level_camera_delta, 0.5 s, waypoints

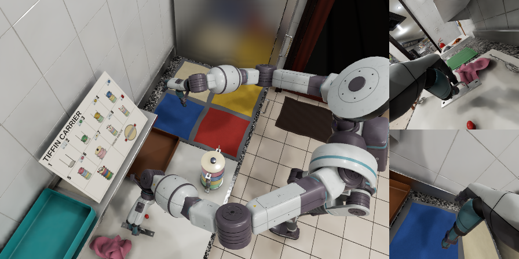R -108 1364 1021, -10 99 8, -76 -13 63, 119, tips 21 -14 152, 30 130 154, 6 130 155. L -260 1427 341, -12 95 -29, 33 31 89, 1, tips 22 -46 153, 30 -68 154, 5 -66 154. Base. Camera 1519, 0 86 51, 100 0 0

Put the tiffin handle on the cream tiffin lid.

R500499500500500500500t500500500i500500500m500500500 L559457499500510499499t502478492i499513494m501508496 B500500500
